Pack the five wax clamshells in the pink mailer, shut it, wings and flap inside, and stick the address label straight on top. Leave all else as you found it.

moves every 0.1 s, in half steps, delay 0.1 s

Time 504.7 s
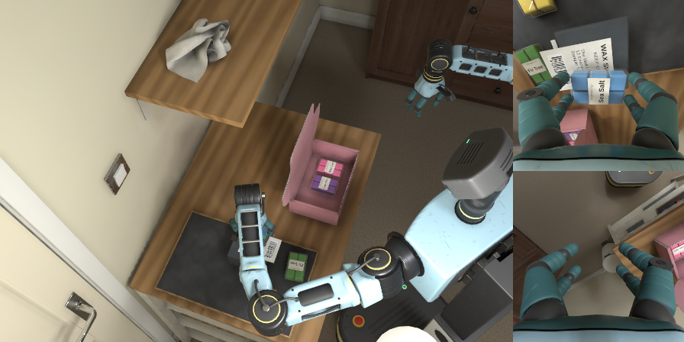C559 R606825497500600500417500444054t519465631i519535631m481535631r481465631e679781474 L473846403498600500413499550078t519548631i519453631m481453631r481548631e484793327

L651500477500490496500
L647500488500490496500
L638500512500490496500
L627498539499490498500e479530576
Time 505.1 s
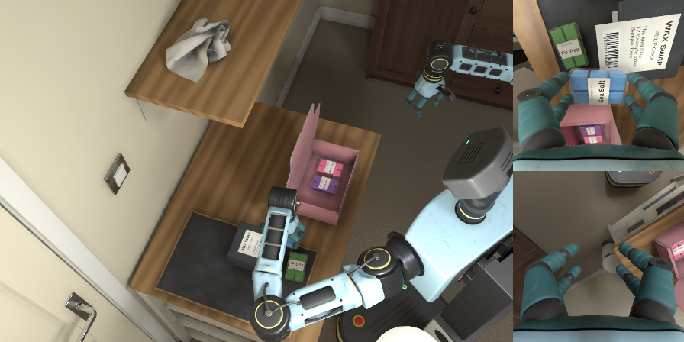C559 R606825496500600500417500444054t519465631i519535631m481535631r481465631e679781474 L496847400499600500411499545078t519548631i519453631m481453631r481548631e485792324

L613500570499490498500e477538619
L598500595499490498500
L581498614499490498500
L566498626502490499500
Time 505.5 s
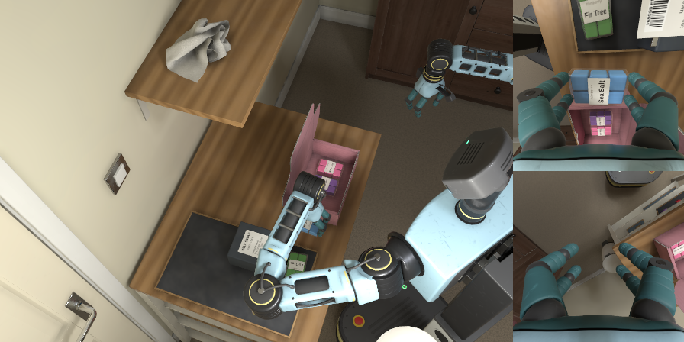C559 R606825497500600500417500444054t519465631i519535631m481535631r481465631e679781474 L513847411499600499408500540078t519548631i519453631m481453631r481548631e482797338

L553498630502492499500
L542498626
L531498603
L521498576
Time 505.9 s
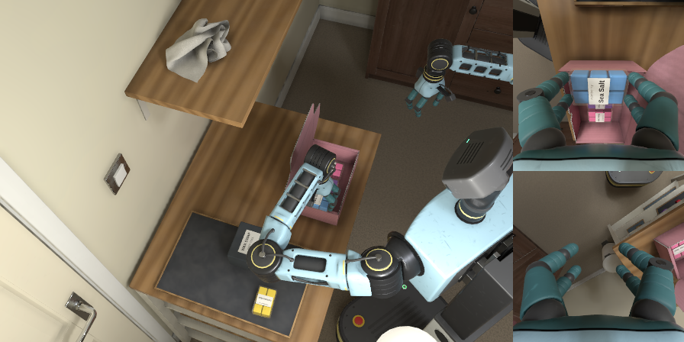C559 R606825497500600500417500444054t519465631i519535631m481535631r481465631e679781474 L520847430500600499407500536078t519548631i519453631m481453631r481548631e484802362

L512498545
hold
L502500508
hold
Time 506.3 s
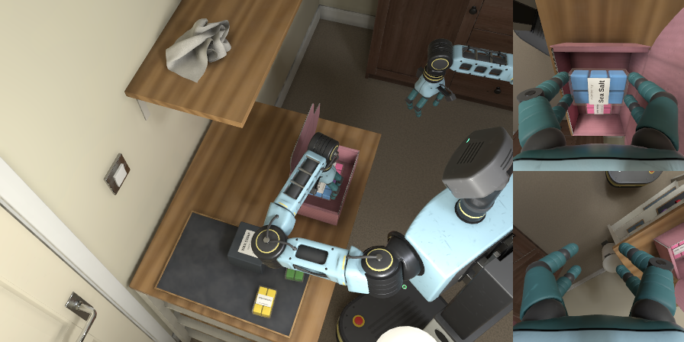C559 R607825497500600500417500444054t519465631i519535631m481535631r481465631e679781474 L523847438500600499407500536078t519548631i519453631m481453631r481548631e487803372

hold
hold
L501498497
hold
L500498496
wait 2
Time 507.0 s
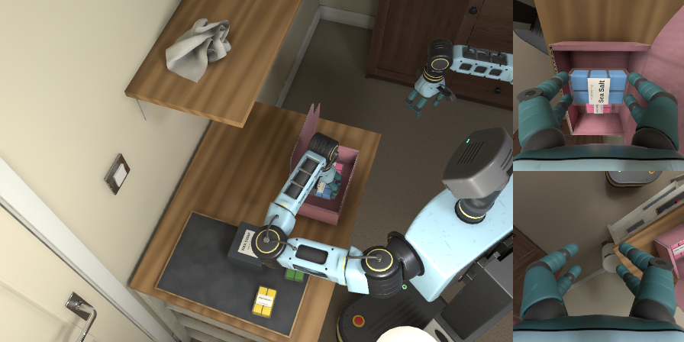C559 R606825497500600500417500444054t519465631i519535631m481535631r481465631e679781474 L523847438500600500407500536078t519548631i519453631m481453631r481548631e487803372

L498498496
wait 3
L501512497
L501530497
L501558497
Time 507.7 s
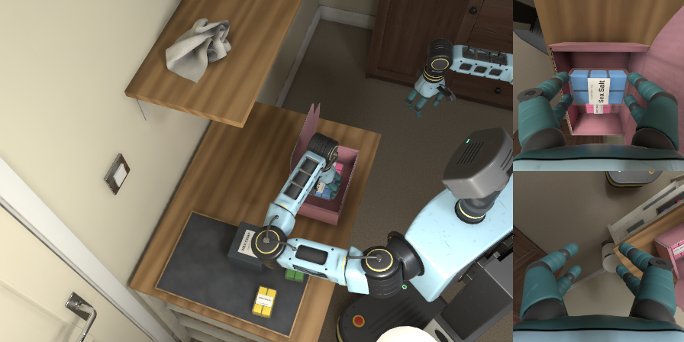C559 R606825497500600500417500444054t519465631i519535631m481535631r481465631e679781474 L522847438500600500407500536078t519548631i519453631m481453631r481548631e487803371

L501582497
L501596497
L501598497t500488500i500519499m500518499r500481500
L500584496t500496500i500506500m500506500r500494500
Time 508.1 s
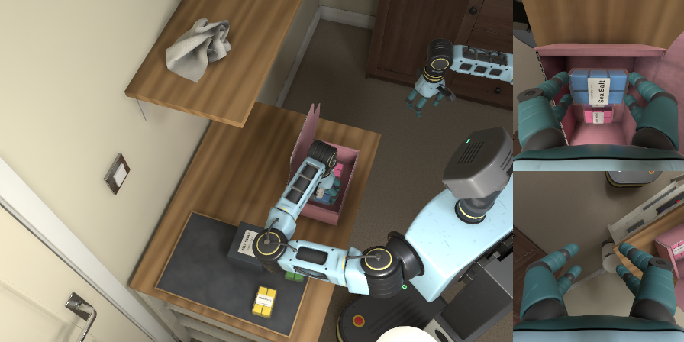C559 R606825497500600500417500444054t519465631i519535631m481535631r481465631e679781474 L522858438500600499407500536078t519548631i519453631m481453631r481548631e487807371

L501564497t500501500i500499500m500499500r500501500
L501542497t500503500i500497500m500497500r500503500
L501524497t500505500i500495500m500495500r500505500
L499512498t500509500i500491500m500491500r500509500
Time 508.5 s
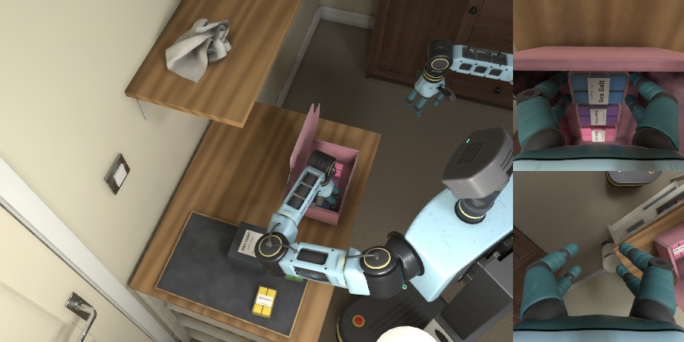C559 R606825497500600500417500444054t519465631i519535631m481535631r481465631e679781474 L522869438500600499407500536083t519550631i519451631m481451631r481550630e489811370

Lt500506500i500493500m500493500r500507500
Lm500496500r500504500
L501500497i500499500
hold
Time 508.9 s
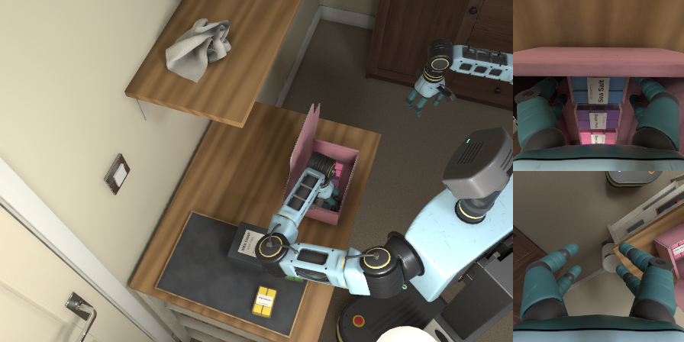C559 R606825497500600500417500444054t519465631i519535631m481535631r481465631e679781474 L522871438500600500407500536097t519557631i519443631m481444631r481557631e489812370

hold
L501482497
L501462497500498500500
L500428496
L498402492t500494500i500506500m500506500r500494500
L493392472500498500500
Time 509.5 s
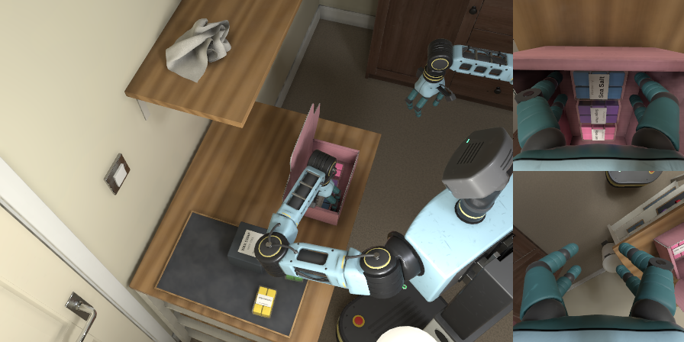C559 R606825497500600500417500444054t519465631i519535631m481535631r481465631e679781474 L522866438500600500406500535097t519557631i519443631m481444631r481557631e488810370

L488400446500496500500t500494500i500506500m500506500r500494500
L480424410t500498501i500503501m500502501r500497501
L471448383t500494501i500509501m500509501r500491501
L460470364497496499500t500499500i500501500m500501500r500498500
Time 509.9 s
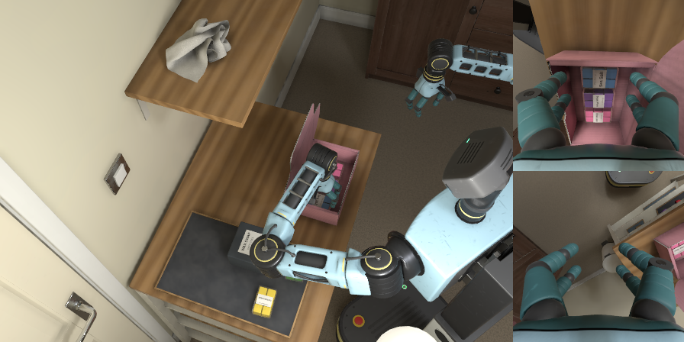C559 R607825497500600500417500444054t519465631i519535631m481535631r481465631e679781474 L521852434500600501406500534085t519551631i519449631m481449631r481551631e485804365

L449484356t500495500i500508500m500508500r500492500
L437494357t500501500i500499500m500499500r500501500
L427502360497496499500t500501500
L418508364i500497500
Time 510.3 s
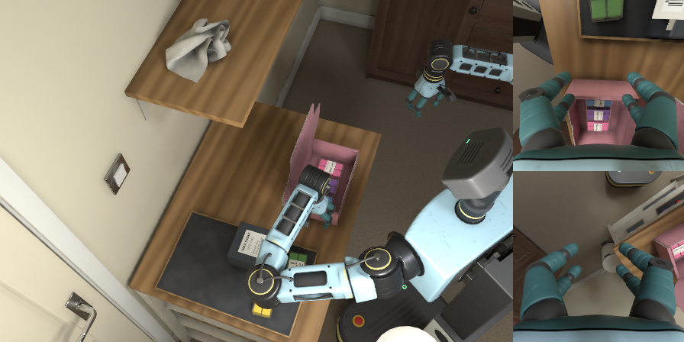C559 R606825497500600500417500444054t519465631i519535631m481535631r481465631e679781474 L514847412500600501405500532075t519546631i519455631m481455631r481545631e482799342

L414510364
L410510366498498501500
L411508367498496501500
L411508367e589428385
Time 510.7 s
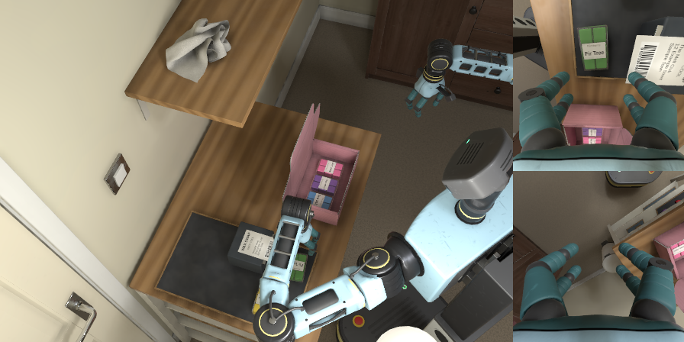C559 R606825497500600500417500444054t519465631i519535631m481535631r481465631e679781474 L503849394501600501405500531079t519548631i519453631m481453632r481547631e489788315

L412508369e591438402
L413510373498496501500
L419510379
L432508399
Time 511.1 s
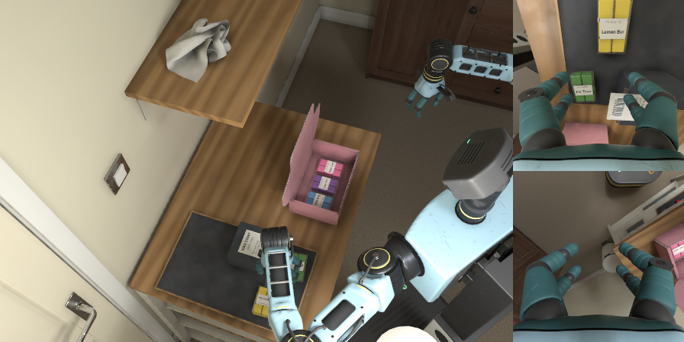C559 R606825497500600500417500444054t519465631i519535631m481535631r481465631e679781474 L489850374501600500405501530079t519548631i519453631m481453632r481548631e503777299

L451504424499498503500
L471502452
L486500476
hold
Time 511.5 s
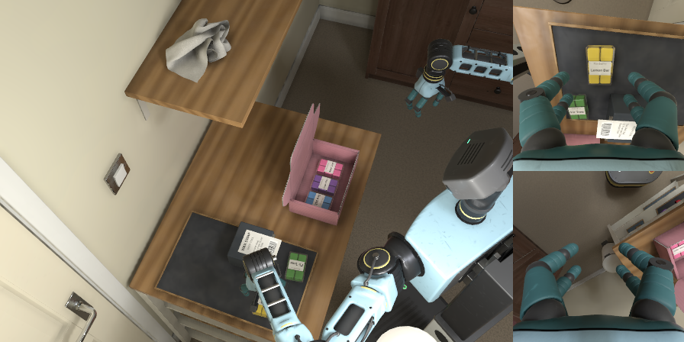C559 R606825496500600500417500444054t519465631i519535631m481535631r481465631e679781474 L478851359501600500404500528080t519548631i519453631m481453632r481548631e511773293

hold
hold
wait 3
L503500501
hold
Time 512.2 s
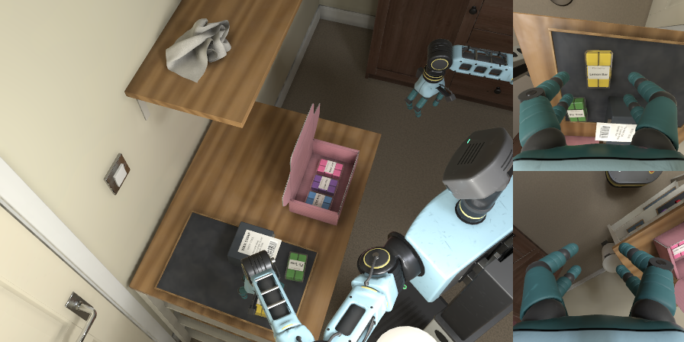C559 R606825496500600500417500444054t519465631i519535631m481535631r481465631e679781474 L477852357500600500404500528080t519548631i519453631m481453632r481548631e511772293

hold
hold
hold
L502510499
L503526501
